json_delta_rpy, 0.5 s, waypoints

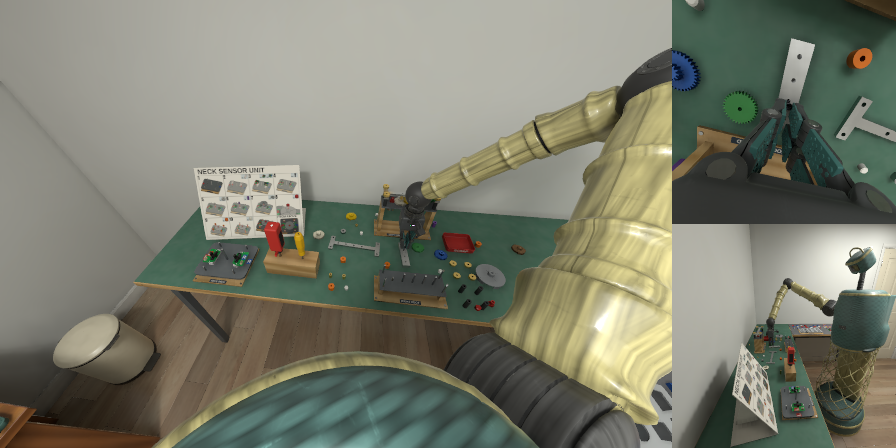R 558 -535 49, -1 0 -100, 52 85 -1, 8. Base. Head -24 44. Camera 126 -36 725, 66 -30 -69, -41 -91 0

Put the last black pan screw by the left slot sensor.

{"arm": {"position": {"x": 33.0, "y": 50.4, "z": 72.2}, "rotation": {"roll": 0.0, "pitch": -0.1, "yaw": 0.1}, "grip": 0.00}}
